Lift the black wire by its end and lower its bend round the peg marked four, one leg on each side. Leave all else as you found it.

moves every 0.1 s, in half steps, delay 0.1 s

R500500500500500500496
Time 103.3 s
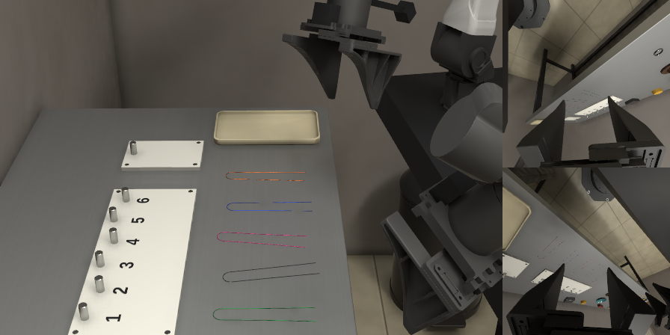C532 R533620486476589461567486427075 L541631392451581532436491423075

R491498490499510504500
R476496473499524508495
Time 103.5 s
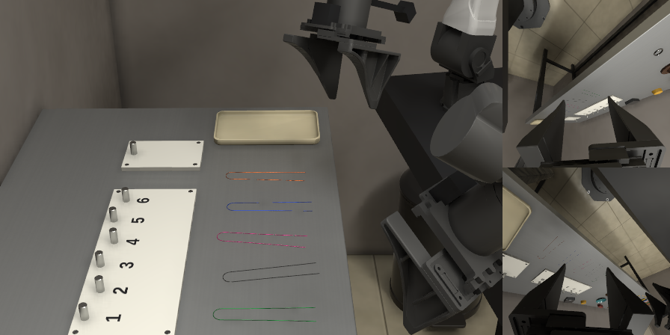C532 R533620486477589461567486427071 L541631392451581532436491423075

R461496448499540513500
R447498416498552516494
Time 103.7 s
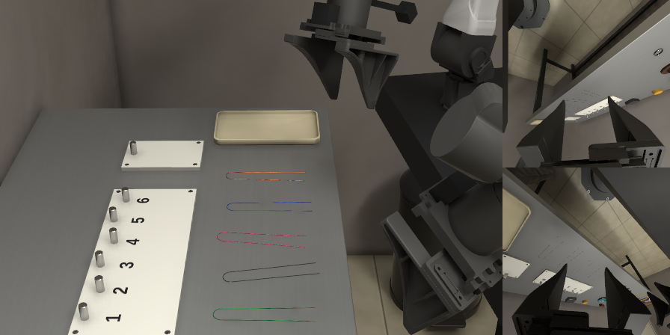C532 R533620485475589461565486425067 L541631392451581532436491423075

R439502387499560514500
R432502367499564514495
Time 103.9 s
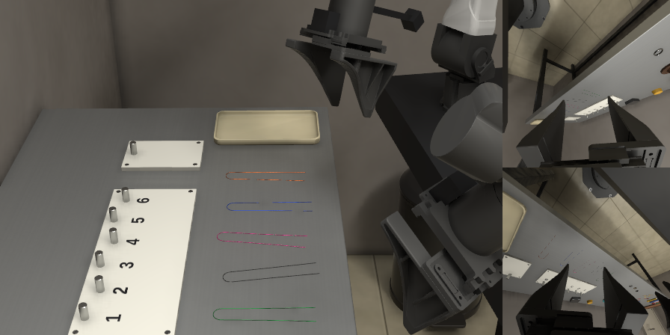C532 R532622480471589465559488420061 L541631392451581532436491423075

R436512364503564510500
R447530373509560504495
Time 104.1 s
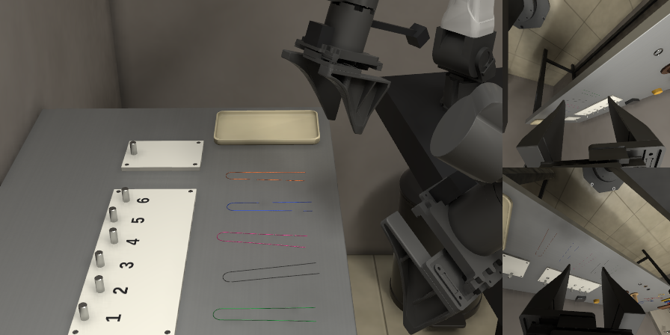C532 R529622470466589470550490414056 L541631392451581532436491423075

R457550386516556493500
R465568398520550487494
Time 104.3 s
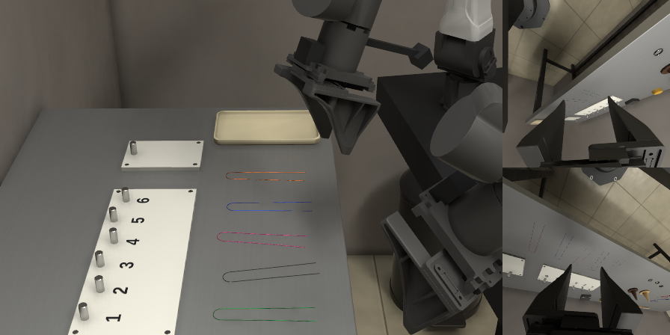C532 R525624460463589475540491409051 L541631392451581532436491423075

R473580416520544476500
R481586434520536465495
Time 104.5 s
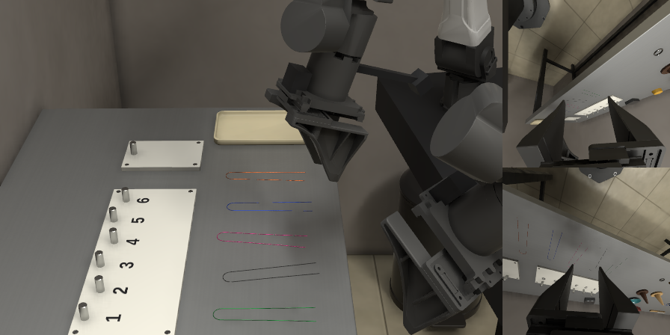C532 R522629451464591482531493405045 L541631392451581532436491423075

R487586456519530458500
R496580473517522453496
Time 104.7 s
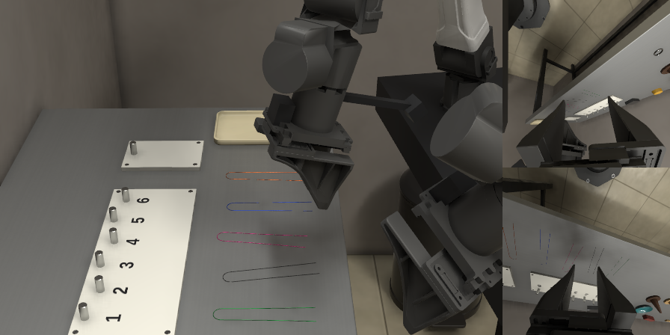C532 R519635445468594488523495403040 L541631392451581532436491423075

R498568484513514456500
R491554496510508463500
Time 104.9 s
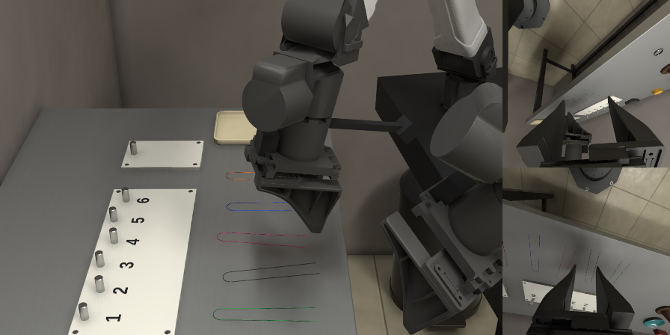C532 R518641441476597492519496402036 L541631392451581532436491423075

R488538502509504473500
hold
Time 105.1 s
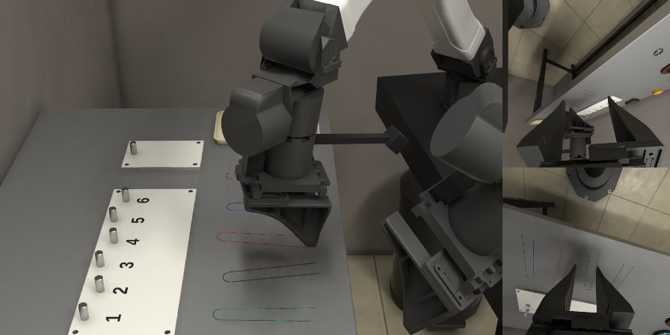C532 R516645440483598494517497401036 L541631392451581532436491423075

hold
hold
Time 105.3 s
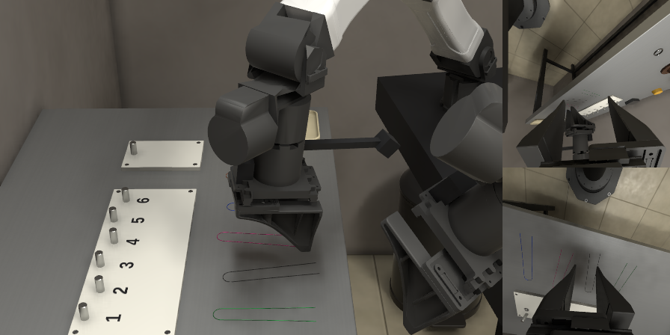C532 R515646440485599496516498401036 L541631392451581532436491423075

R507510503502498490492
R510516497500498485500
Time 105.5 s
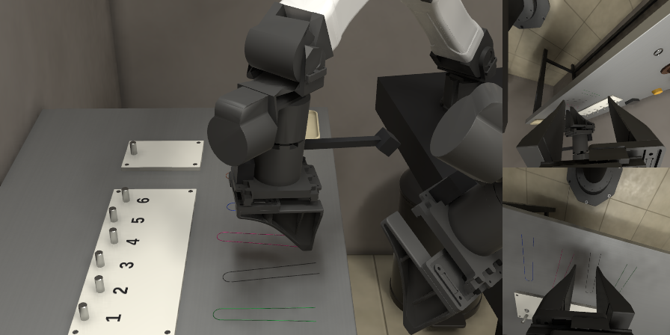C532 R515646441486599496516498401036 L541631392451581532436491423075

R514524493499498480492
R510540491498498478500
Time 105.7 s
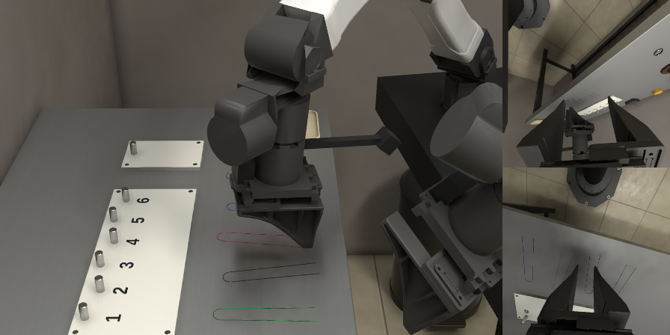C532 R516646440488599496516498401020 L541631392451581532436491423075

R507554494498498478500
R505566498
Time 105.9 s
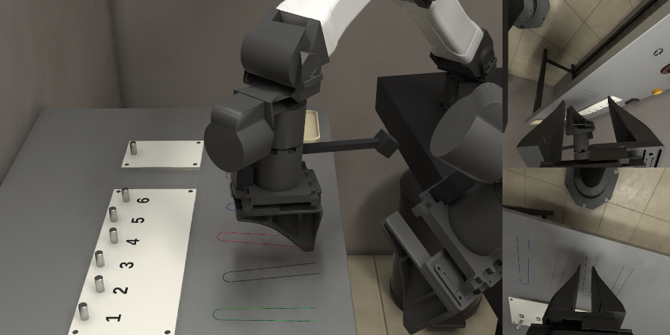C532 R516648439491599495516496401020 L541631392451581532436491423075

R502570501498498488500
R500562500499498493500
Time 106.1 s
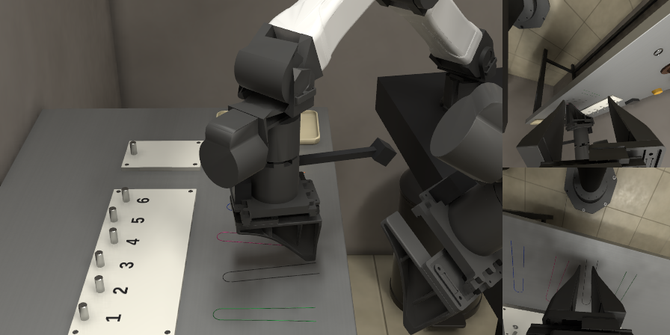C532 R517652439495600496516497401020 L541631392451581532436491423075

R500554500
R502548505
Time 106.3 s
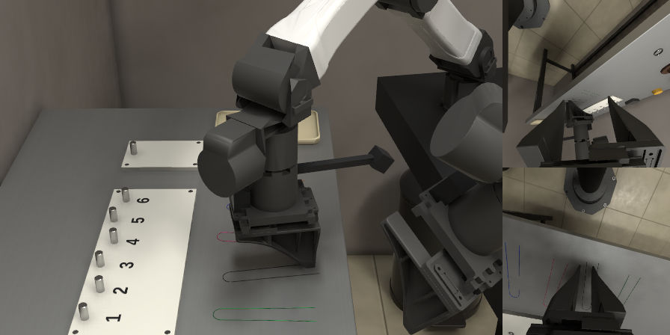C532 R517654439496600495516496401020 L541631392451581532436491423075

R503544508500498494500
R503544508502498494480
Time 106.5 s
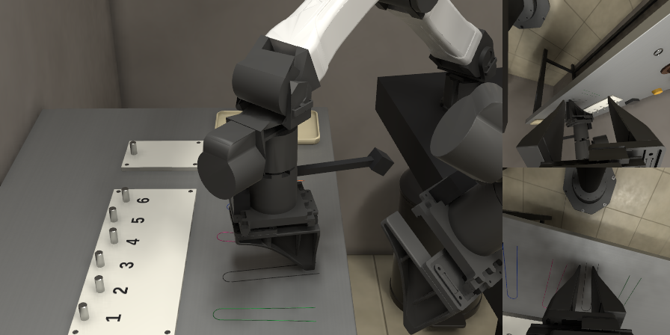C532 R517654439496600495516495401020 L541631392451581532436491423075

hold
hold
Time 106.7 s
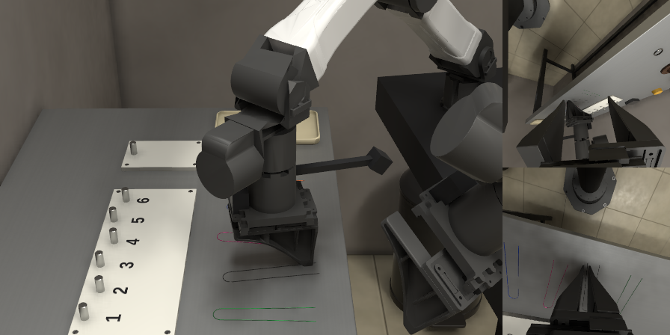C532 R516654440496600495516496401000 L541631392451581532436491423075

hold
hold
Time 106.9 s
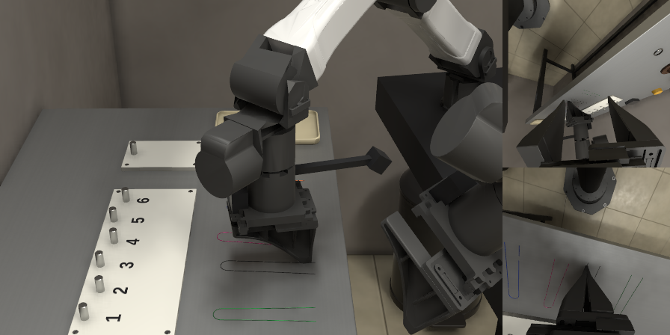C532 R516654439496600495516496401000 L541631392451581532436491423075

hold
R497516497498500510500
R487488490496502526500
R479456487492504542500
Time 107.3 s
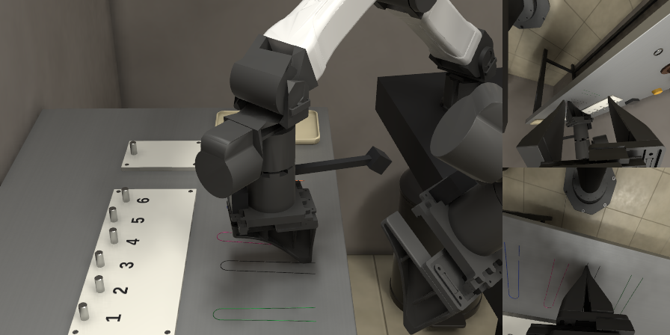C532 R516654439496600495516496401000 L541631392451581532436491423075

R469426486491506555500
R460404482487508564500
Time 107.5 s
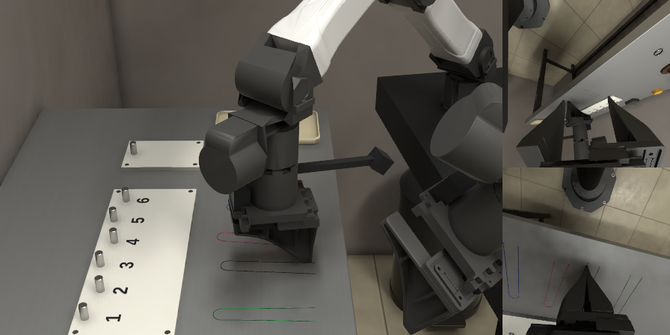C532 R517654439491599494516495401000 L541631392451581532436491423075

R451390476482510566500
R457402478481508557500
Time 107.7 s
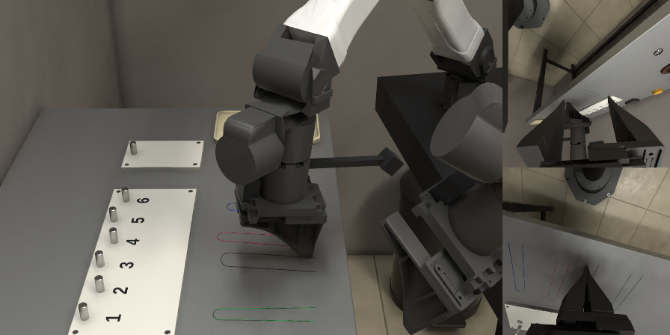C532 R516650440481598494517497401000 L541631392451581532436491423075

R471430486487506544500
R483462493
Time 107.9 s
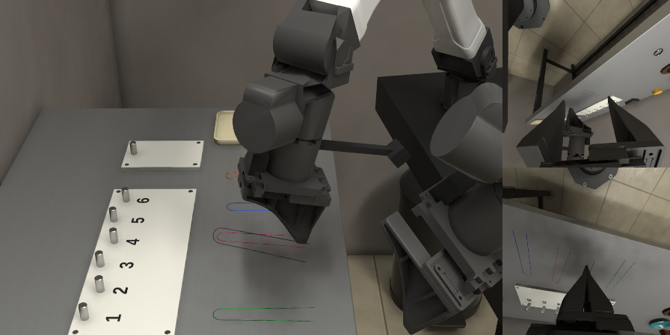C532 R514643438468594490516495401000 L541631392451581532436491423075

hold
hold
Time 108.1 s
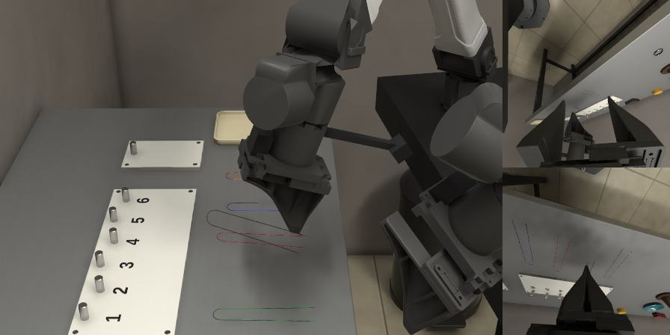C532 R513639438461591488516494402000 L541631392451581532436491423075

R495482496
hold
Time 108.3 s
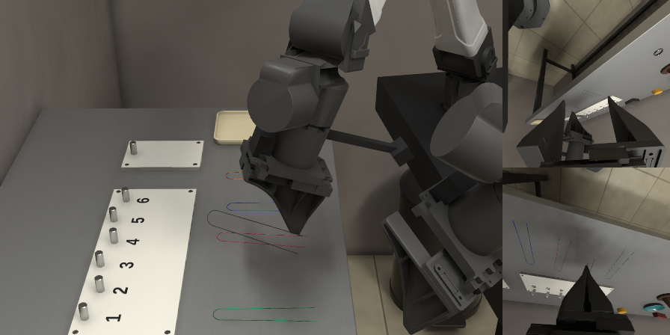C532 R513640438460591489516495401000 L541631392451581532436491423075

R487480490489496506500
R470476484479486504500
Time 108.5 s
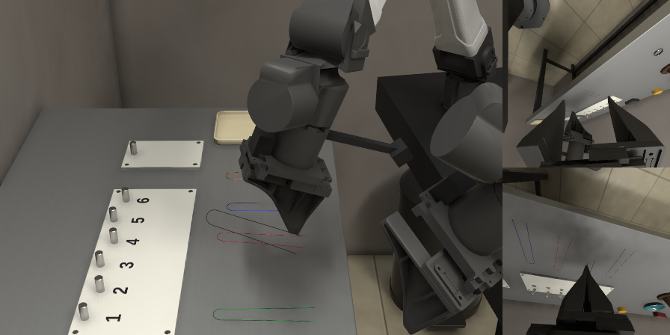C532 R512640438459591489516495401000 L541631392451581532436491423075

R441482476473478504500
R410490471468472504500
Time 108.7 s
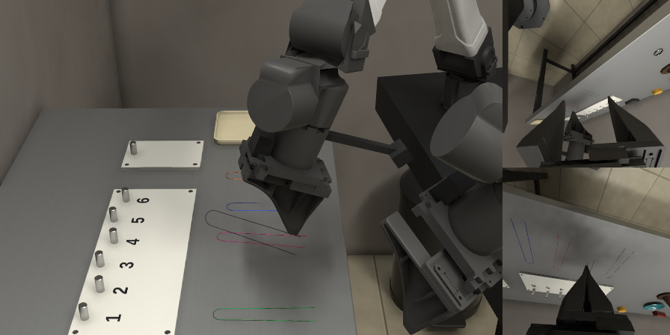C532 R511640438459590488516494402000 L541631392451581532436491423075

R381496474465474507500
R365502476466474510500
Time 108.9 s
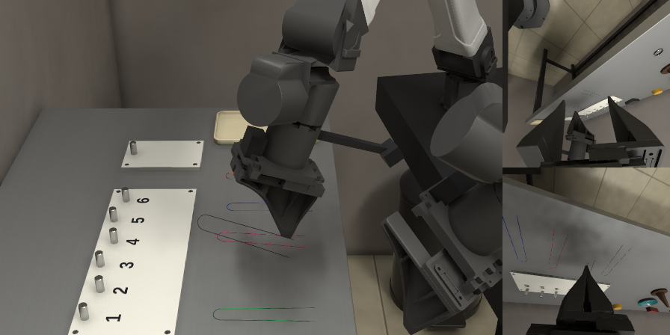C532 R508640437460590481521489403000 L541631392451581532436491423075

R362512479465474512500
R373524490468472511500
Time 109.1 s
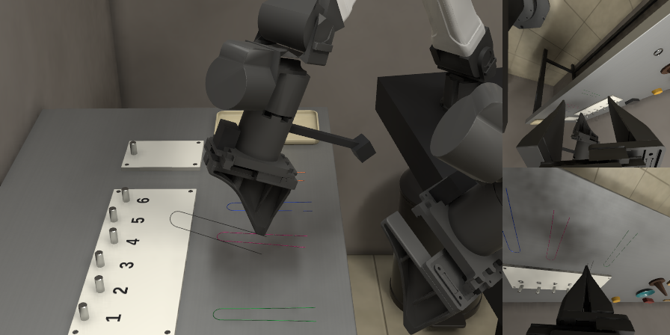C532 R498639437459587473524482405000 L541631392451581532436491423075

R397540510469472507500
R422556527473474504500
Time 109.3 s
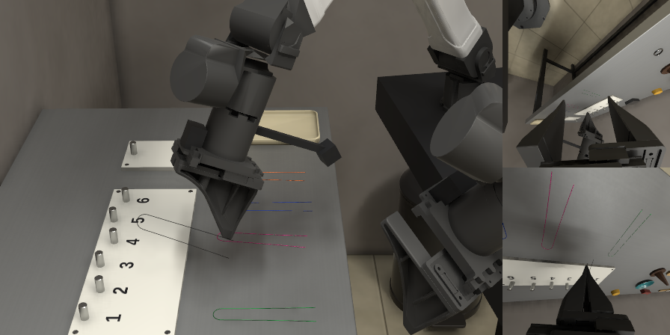C532 R489640437458584466527476407000 L541631392451581532436491423075

R441548539474478505500
R461534549478480506500
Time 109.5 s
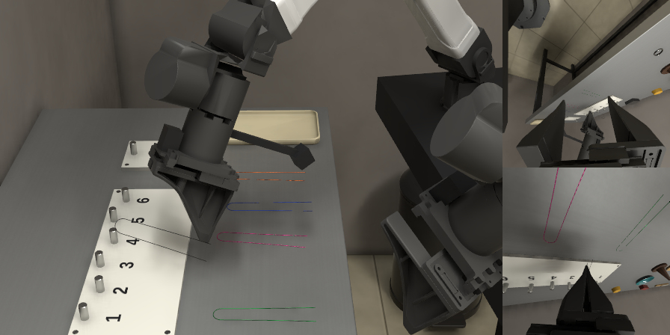C532 R482643440459582460531471410000 L541631392451581532436491423075

R480524550485486505500
R487504542
